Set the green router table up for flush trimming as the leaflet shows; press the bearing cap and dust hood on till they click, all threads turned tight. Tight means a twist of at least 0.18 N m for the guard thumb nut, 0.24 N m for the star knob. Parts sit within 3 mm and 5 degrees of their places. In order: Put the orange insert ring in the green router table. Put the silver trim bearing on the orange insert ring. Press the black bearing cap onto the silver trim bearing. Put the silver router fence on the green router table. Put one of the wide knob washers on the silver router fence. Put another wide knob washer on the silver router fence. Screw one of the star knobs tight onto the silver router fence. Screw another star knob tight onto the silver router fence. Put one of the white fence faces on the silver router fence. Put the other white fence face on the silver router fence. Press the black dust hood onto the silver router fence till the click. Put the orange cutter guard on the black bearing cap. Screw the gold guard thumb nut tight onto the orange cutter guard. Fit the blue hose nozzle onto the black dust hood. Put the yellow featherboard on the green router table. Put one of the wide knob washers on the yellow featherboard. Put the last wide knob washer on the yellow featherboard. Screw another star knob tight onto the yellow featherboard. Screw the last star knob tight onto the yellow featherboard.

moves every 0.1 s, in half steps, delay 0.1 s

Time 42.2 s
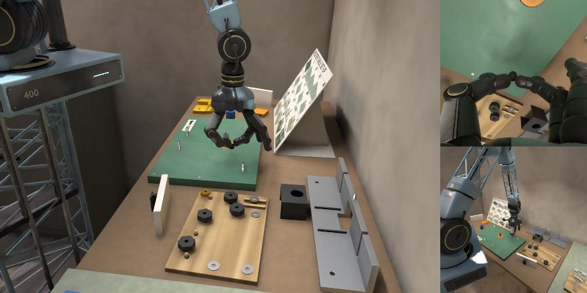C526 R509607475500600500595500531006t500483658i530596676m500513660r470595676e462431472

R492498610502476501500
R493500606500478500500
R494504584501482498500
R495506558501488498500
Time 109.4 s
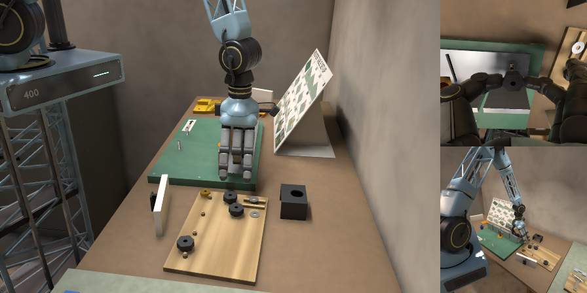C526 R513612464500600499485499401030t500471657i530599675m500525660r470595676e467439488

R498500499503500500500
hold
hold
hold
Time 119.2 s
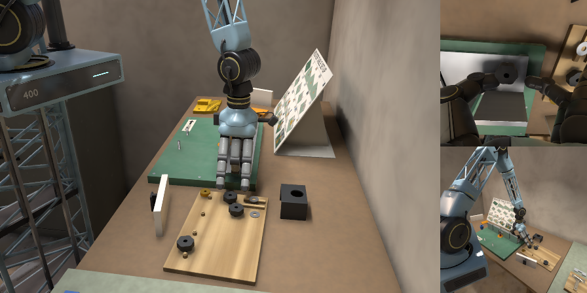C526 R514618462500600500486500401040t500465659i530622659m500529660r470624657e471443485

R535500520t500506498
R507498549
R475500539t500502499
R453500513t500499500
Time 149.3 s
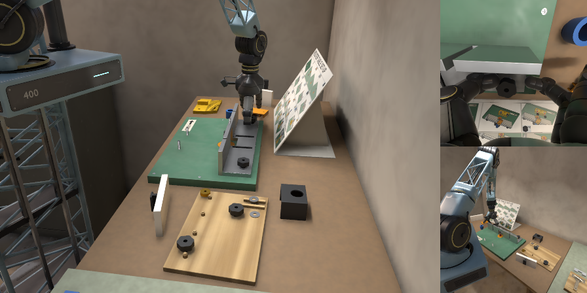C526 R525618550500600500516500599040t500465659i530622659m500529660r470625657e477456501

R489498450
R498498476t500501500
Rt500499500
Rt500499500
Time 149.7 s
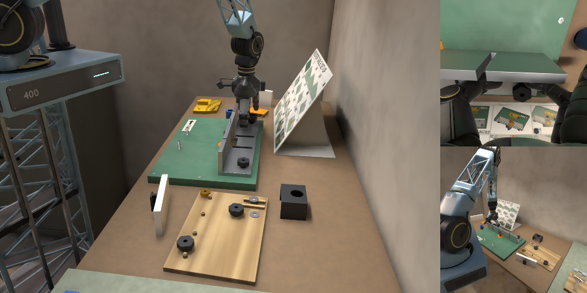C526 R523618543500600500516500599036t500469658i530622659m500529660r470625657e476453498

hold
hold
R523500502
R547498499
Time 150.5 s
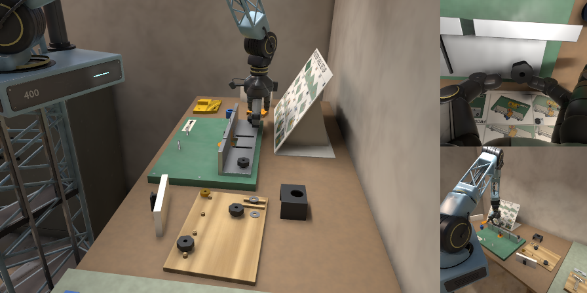C526 R534618542499600500516500599039t500469658i530622659m500531661r470625657e479457495

R485500546m500499500
R458500517
R440500511
R438500517
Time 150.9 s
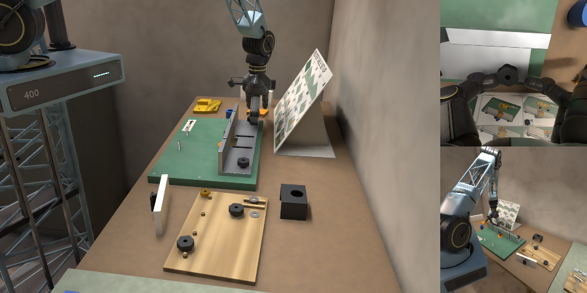C526 R531618548500600500515500599040t500466658i530622659m500529660r470625657e479458499

R457500491t500505499
R481500454
R515498452
R541500480t500501500
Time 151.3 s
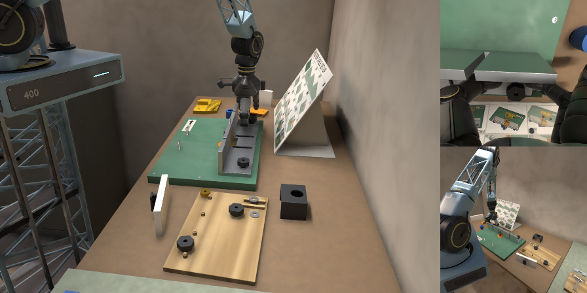C526 R524618544500600500515500599037t500469658i530622659m500529660r470625657e476453499

R557502489t500499500
R558502485t500499500m500495499
R542500510m500494498
R519498546
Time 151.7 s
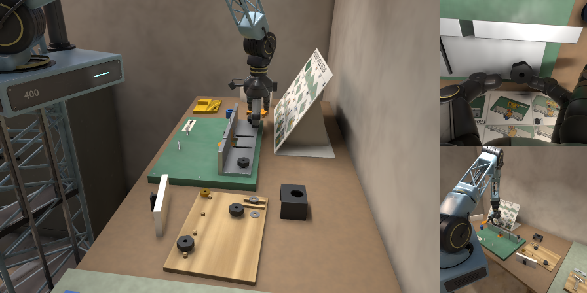C526 R534618542500600500515500599039t500469658i530622659m500531661r470625657e479457495

R483500547m500499499
R457500518m500501500
R440500511
R441500517t500503500
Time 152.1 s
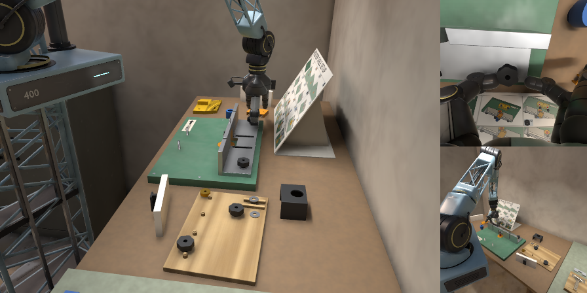C526 R531618548500600500515500599040t500465658i530622659m500529659r470625657e479458499

R457500491t500505499
R477500456
R514500453t500503499
R544500480t500501500
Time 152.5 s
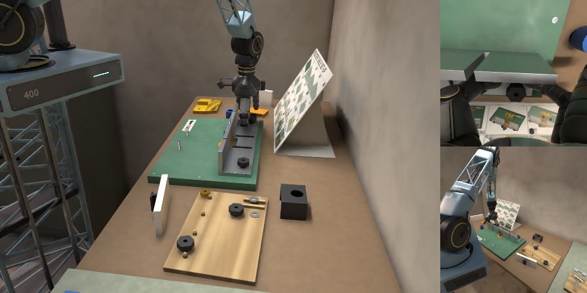C526 R524618544500600500515500599037t500469658i530622659m500529660r470625657e476453499

R557500489t500499500
R558500485m500495499
R542500510m500494499
R519500546m500494499
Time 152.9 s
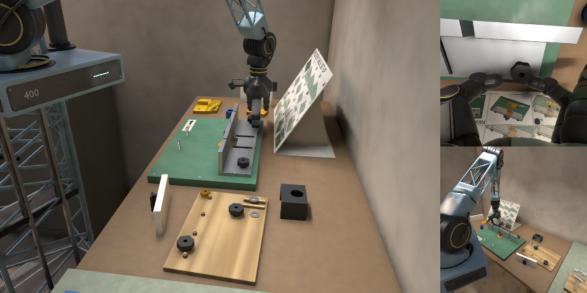C526 R534618542500600500515500599039t500469658i530622659m500531660r470625657e479457495

R483500547m500499500
R457500518
R440498511m500501500
R440498518t500504499
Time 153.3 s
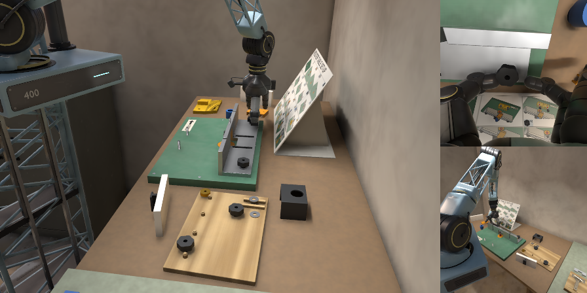C526 R531618548500600500515500599040t500465659i530622659m500528660r470625657e479458499

R457500508m500501500
R484500484498498499500t500506498
R518498471500486500500
R538498481500468500500t500501500
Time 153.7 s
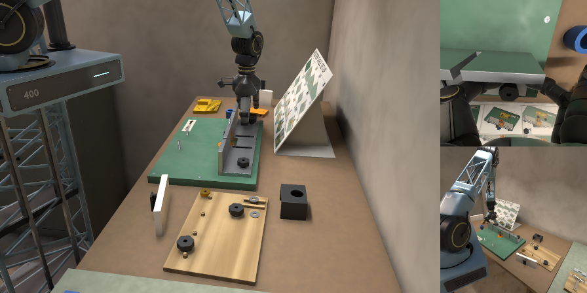C526 R524618548501600500513500599037t500469658i530622659m500529660r470625657e476454501

R531500491499448502500t500499500
R511502498500438500500
R501500498500456500500t500499500
R500498500
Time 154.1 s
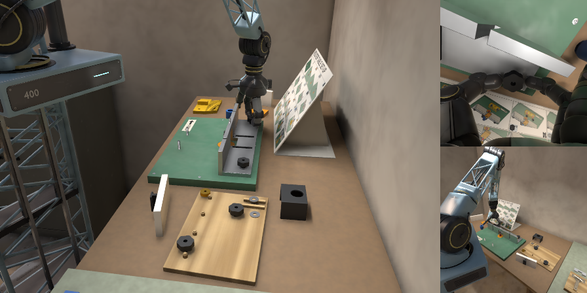C526 R529618546500600500477500597037t500469658i530622659m500529660r470625657e480458493

hold
hold
Rt500502500i500503497m500498500
Rt500505500m500495500
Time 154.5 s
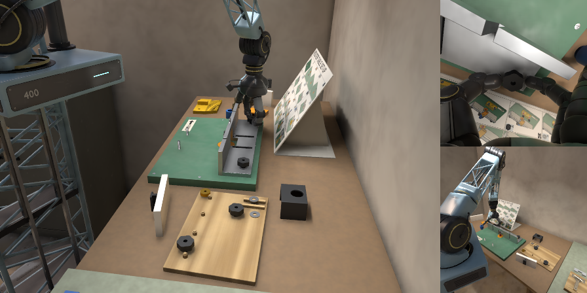C526 R529618546500600500474500597037t500469658i530622659m500529660r470625657e481458492

hold
Rt500504500i500503497m500495500
Rt500499500m500499500
Rt500504498i500501499m500490496r500497503
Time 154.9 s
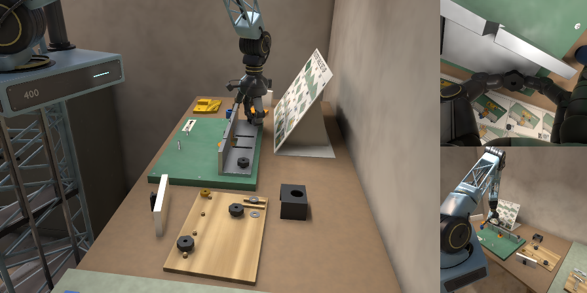C526 R530618546500600500474500597030t500472658i530621660m500526660r470625657e481458492

Rt500510495i500498502m500481490r500493506
Rt500515492i500494505m500475485r500493506
Ri500492506m500476487r500492506
Rt500516493i500491507m500475487r500492506
R500498497498504499500t500516493i500491507r500492506e493494513
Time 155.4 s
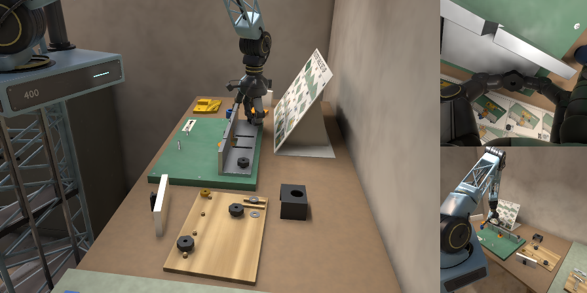C526 R529618546500600500474500597027t500473657i530619662m500523659r470618663e481459492

R498500499498514499500r500492505
R498500499498526499500i500491506m500474486r500492505
R498500499497532498500r500492505
R498500499497534498500m500474485r500492505
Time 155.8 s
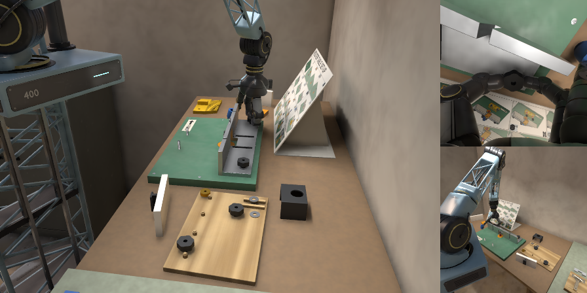C526 R529618546499600502484498599027t500474657i530613667m500524660r470607670e480458493

R498500499498536499500i500494503
R498500499498536499500i500493504
R498500499498536499500
R498500499498534499500i500494503
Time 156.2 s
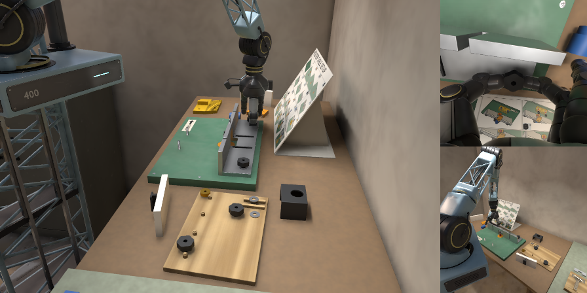C526 R529618546500600501509499600027t500474657i530604672m500524660r470600675e478457497

R498500499500526500500
R500500500500518500500
R500500500500514500500i500496501
R497500500500514500500
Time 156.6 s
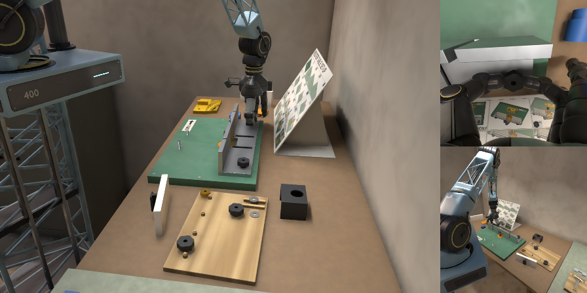C526 R530618546500600500527500596027t500474657i530598675m500524660r470600675e477456500

R500500500500496500500
hold
hold
hold
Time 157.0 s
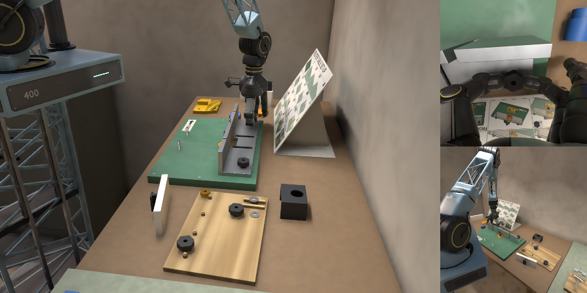C526 R530618546500600500526500597026t500474657i530595676m500523660r470600675e477456500

hold
R500500500500508500500
R500500500500514500500
R500500500500512500500
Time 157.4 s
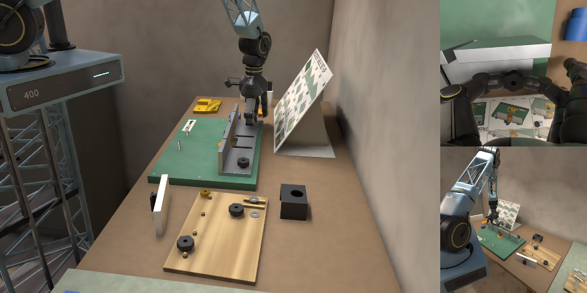C526 R530618546500600500528500596026t500474657i530595676m500523660r470600675e477456500

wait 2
Rt500512495m500480490
Rt500504498m500492497
Rt500499500m500499500
Rm500500501
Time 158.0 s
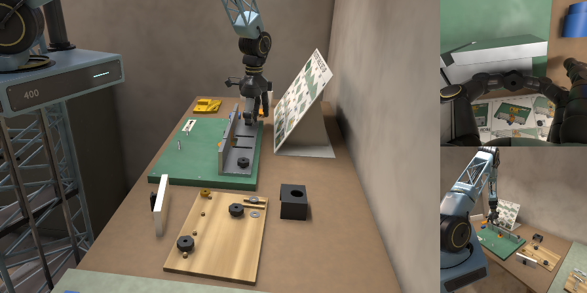C526 R530618546500600501532499595027t500473657i530595676m500524660r470600675e477456501

Rm500501500
Rt500499500
Rt500497500i500502499m500502499r500502499
Rt500493500i500511495m500507499r500509494
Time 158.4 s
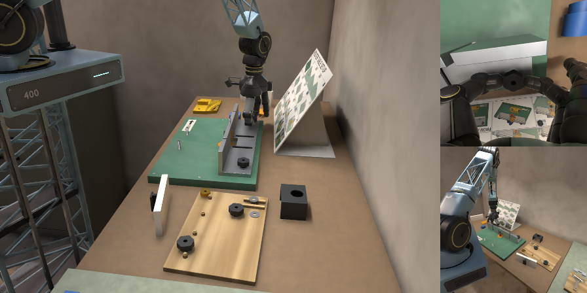C526 R530618546500600500533499594031t500471657i530595676m500526660r470600675e477456501

Rt500490501i500516491m500510499r500514491
Rt500493501i500521488m500507500r500514491
Rt500497500i500518488r500515489
Ri500513491r500512491
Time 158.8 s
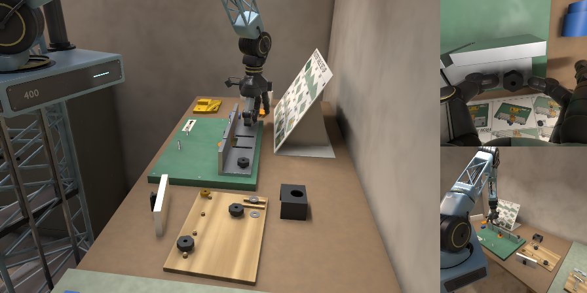C526 R530619546500600500533500594048t500463658i530614665m500534660r470614666e477456501

R498498499i500506494
R498494499i500504496r500505496
R500488500
R501472498r500501499
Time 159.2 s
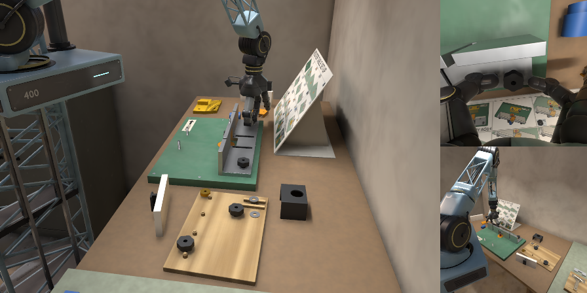C526 R529618546500600500533500594048t500463657i530623658m500534660r470624658e476455501

R499454494500502500500
R494432478500506500500r500501499
R488420459500510500500r500502498
R482424436500516500500
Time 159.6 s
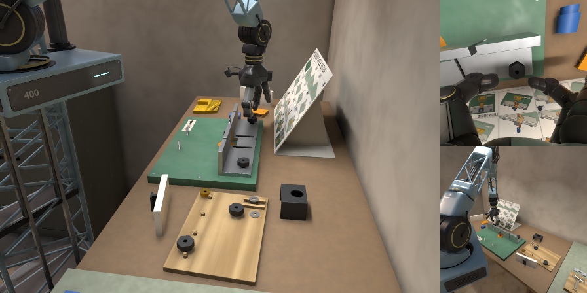C526 R529607543501600500536499593048t500463657i530624657m500534660r470623659e473449498

R476440416499520502500
R471460403499524502500
R470474397499526502500r500503497
R464486395500526503500
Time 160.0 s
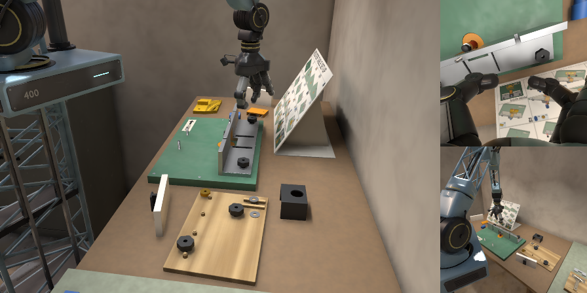C526 R524595525501600500550499587048t500463657i530624657m500534660r470623659e464436488

R463494394500526503500
R460498395499528502500
R458498398499528502500
R454500400499526502500
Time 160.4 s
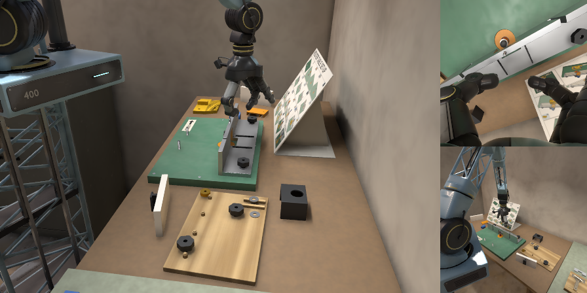C526 R516594503500600500566499575048t500463657i530624657m500534660r470622659e458429477

R455500398500526500500
R451500401499526502500
R448500401499528502500
R447500403499528502500
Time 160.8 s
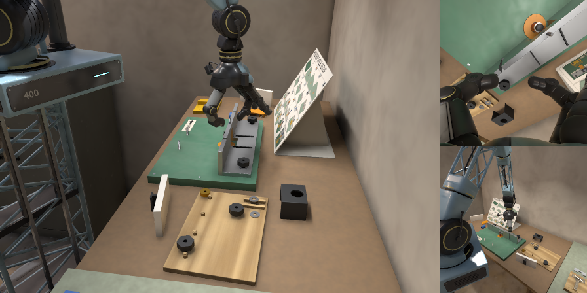C526 R507594481500600500579500561048t500463657i530624657m500534660r470622659e452424468

R445500406499526502500
R442500406499526502500
R439500407500528500500
R438500408500528500500
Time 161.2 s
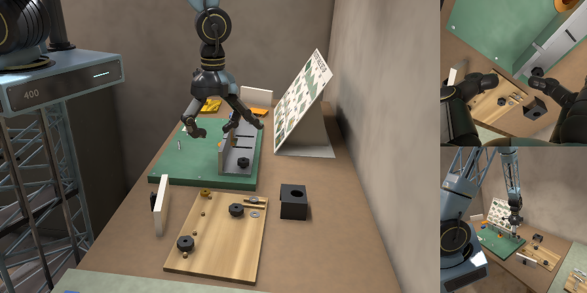C526 R495594461500600500590500544048t500463657i530624657m500534660r470622659e447420459

R434500411499526502500
R433502412499526502500
R431506414499526502500
R430514415499526502500
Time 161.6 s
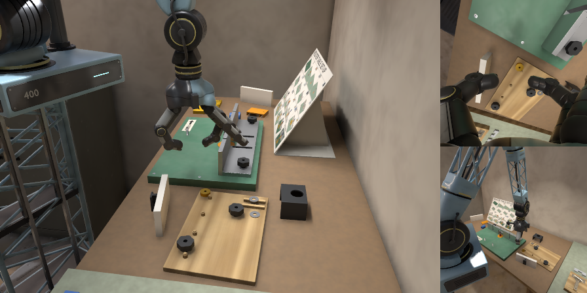C526 R482594442500600500597500525048t500463657i530624657m500534660r470622659e440417449

R431522418499526502500
R435536426499524502500
R441550438500520500500
R462554458498514499500
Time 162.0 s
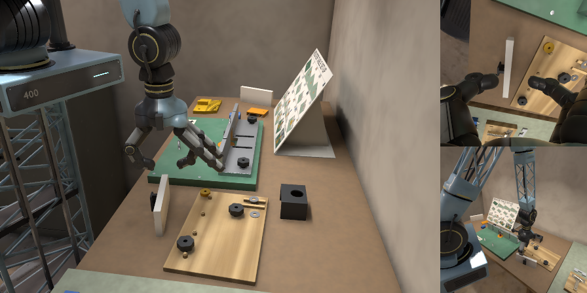C526 R468600425500600501600500507048t500463657i530624657m500534660r470622659e438419437

R481548479
R492530494497502500500
R498512499
hold
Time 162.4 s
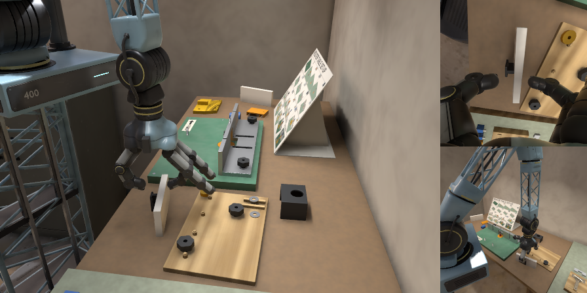C526 R464609421500600500600500502048t500463657i530624657m500534660r470622659e444425430

R500500500500500500500
hold
hold
R502514501500498500500
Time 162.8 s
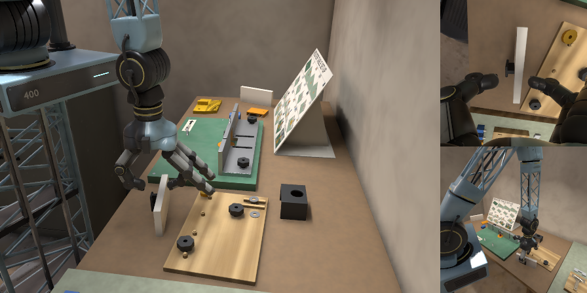C526 R464609421500600500600500502048t500463657i530624657m500534660r470622659e445426430

R502530504
R502542501500498500500
R502540501500498500500
R500530500
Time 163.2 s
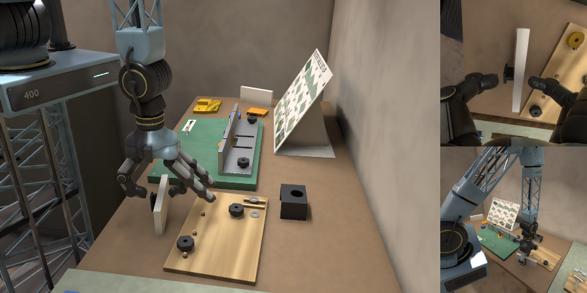C526 R464616421500600500600500503048t500463657i530624657m500534660r470622659e450430428

R500518500
R500508500
hold
hold
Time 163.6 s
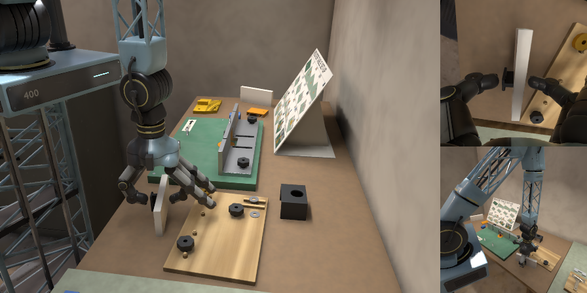C526 R464619421500600500600500504048t500463657i530624657m500534660r470622659e454434427

hold
Rt500503500m500497500r500502498
Rt500504500m500495500
hold
Rt500504500m500495500r500503497
Rt500506500m500495500
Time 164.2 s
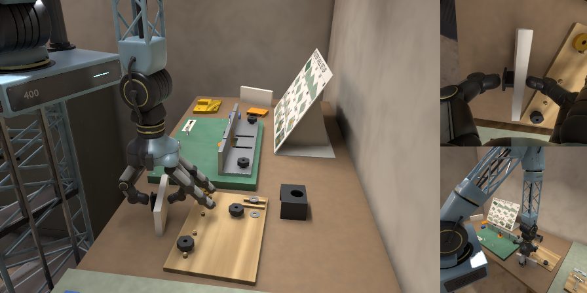C526 R464619421500600500600500504040t500467657i530624657m500530660r470621660e454434427

Rm500495500
Rm500495500
Rt500500501m500495500
Rt500501499i500500501m500496498r500503497
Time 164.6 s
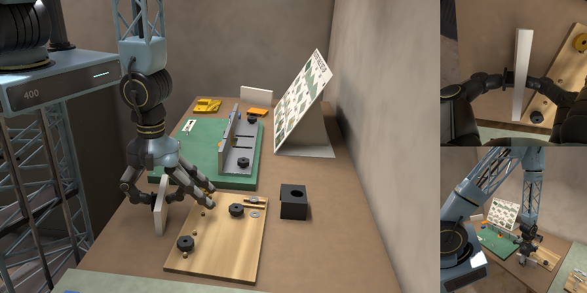C526 R464619421500600500600500504031t500471658i530624657m500525660r470621660e454434427

Rt500506497i500495505m500489495r500500499
Rt500511495i500493506m500483491r500496503
Rt500512494i500491508m500482490r500494505
Rt500514494i500491507m500480490r500494504
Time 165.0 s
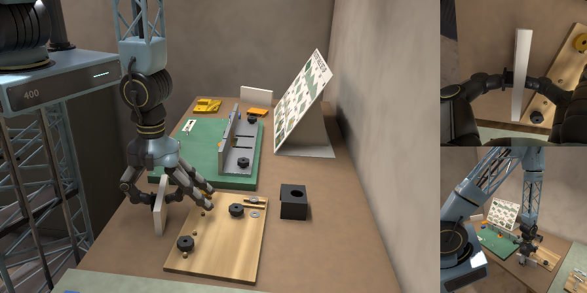C526 R464619421500600500600500504028t500472657i530619662m500523659r470615665e454434427

Rt500513495i500492506m500480491r500496503
R500498500i500492506r500496502
R500494500i500493504r500495503
R500488500
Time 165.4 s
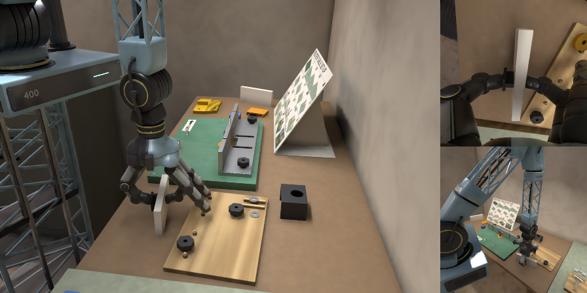C526 R464619421500600500600500504028t500472657i530610669m500523660r470609669e454434427

R500482500i500498501m500480490r500494504
R499470502500498500500i500494503r500494503
R500456503500496500500
R499438514500484500500
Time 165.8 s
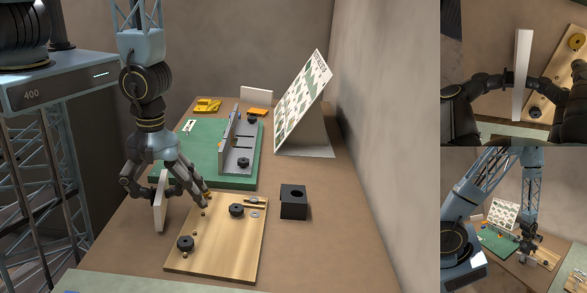C526 R464614421500600500600500505028t500473657i530604672m500523660r470602673e451431428

R502420531500466500500i500495502r500496502
R502420548500448500500i500495502r500495502
R507436559500436500500
R510456561502428501500i500497502r500497501
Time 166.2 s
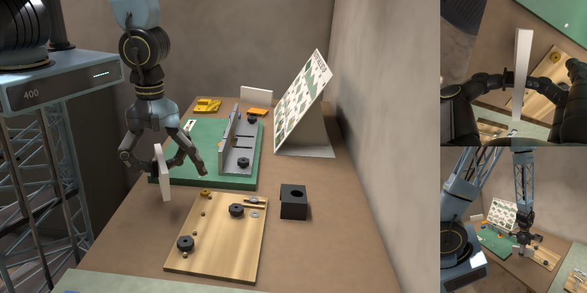C526 R464599429501600499595500533028t500473657i530597675m500523660r470597675e437418436

R514468562502426501500
R516476561502426501500
R518482560500426500500
R522488558500426500500
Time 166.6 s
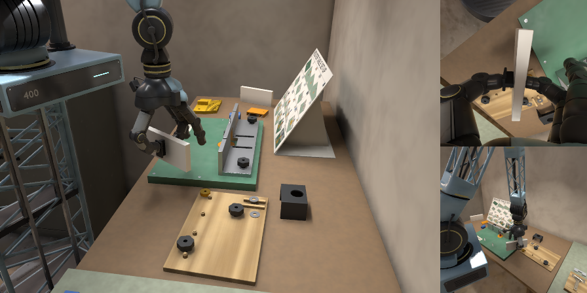C526 R467592442500600500564500577028t500473657i530595677m500523660r470595676e430413442

R525492558502426501500
R527496554502426501500
R530498551500426500500
R533500551501426498500e518510498
